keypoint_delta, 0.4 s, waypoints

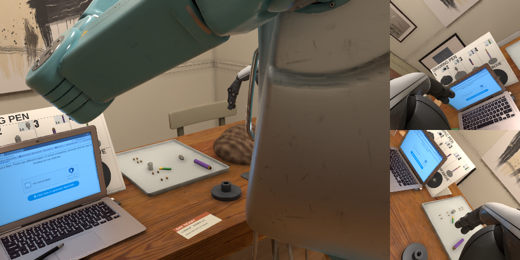R 137 255 958, 0 100 0, -84 0 54, 96, tips 15 -12 123, 21 106 124, 4 106 125. L -157 121 766, 0 100 0, 84 0 -54, 96, tips 15 12 123, 21 -106 124, 4 -106 125. Base. Camera 535, -1 31 95, 100 4 0

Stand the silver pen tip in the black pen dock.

R501500501499501500499500500 L501500501499500500499500500 B451396644
